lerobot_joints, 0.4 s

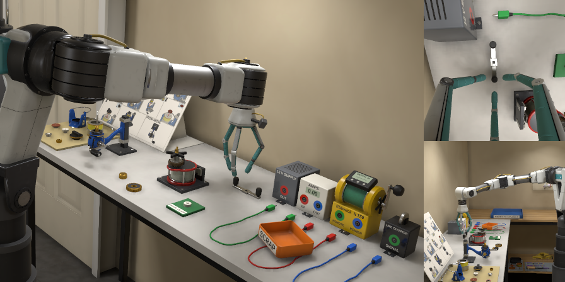R joints 83 29 -93 70 85 -82 -92, 703 -216 58, -2 -2 -100, -68 74 0, 46, tips 0 -30 199, 25 15 199, -25 15 199. Torso joints 375. Base. Camera -752 -937 715, 82 46 -33, 52 -85 9
{"j1.pos": 83.3, "j2.pos": 29.1, "j3.pos": -93.4, "j4.pos": 69.5, "j5.pos": 85.4, "j6.pos": -82.3, "j7.pos": -91.6, "grip.pos": 26, "thumb_x.pos": 0.0, "thumb_y.pos": -29.6, "thumb_z.pos": 198.8, "index_x.pos": 25.1, "index_y.pos": 14.8, "index_z.pos": 199.3, "middle_x.pos": -24.9, "middle_y.pos": 14.7, "middle_z.pos": 199.1, "t1.pos": 375.0, "forward.pos": 0.0, "left.pos": 0.0, "turn_left.pos": 0.0}

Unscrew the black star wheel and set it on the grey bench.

{"j1.pos": 90.0, "j2.pos": 32.8, "j3.pos": -91.6, "j4.pos": 82.1, "j5.pos": 88.8, "j6.pos": -87.8, "j7.pos": -74.7, "grip.pos": 45, "thumb_x.pos": 0.0, "thumb_y.pos": -46.6, "thumb_z.pos": 198.8, "index_x.pos": 40.1, "index_y.pos": 22.8, "index_z.pos": 199.3, "middle_x.pos": -39.9, "middle_y.pos": 22.7, "middle_z.pos": 199.1, "t1.pos": 374.7, "forward.pos": 0.0, "left.pos": -0.1, "turn_left.pos": 0.0}
